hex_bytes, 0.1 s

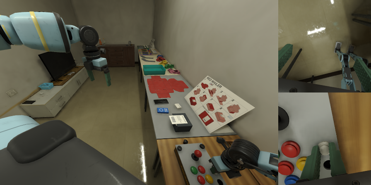R 377 581 141, 0 100 0, 100 0 7, 16. L -209 244 438, 0 100 0, 89 0 -45, 110. Base. Camera 652, 0 59 81, 100 0 0

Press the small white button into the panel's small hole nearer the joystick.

8008007CD800800800B6C800800800800800800000800800800
